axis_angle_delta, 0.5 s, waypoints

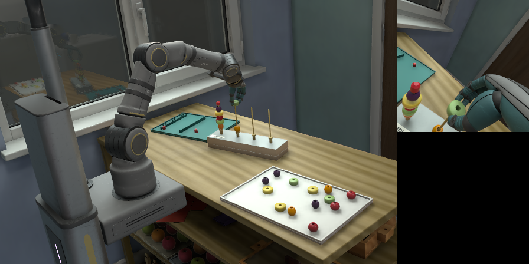R 595 120 196, -5 28 -96, 98 22 1, 22, tips 13 21 104, 20 56 105, 6 55 105. Base. Camera -477 -1148 746, 53 76 -37, 79 -61 -12

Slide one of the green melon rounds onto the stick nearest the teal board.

position: 0.0 0.0 -5.0; gripper: 0.8; thumb: 0.1 1.3 -0.3; index: -0.1 -0.4 -0.1; middle: 0.0 -0.6 -0.2
base: 0.0 -0.1 0.0
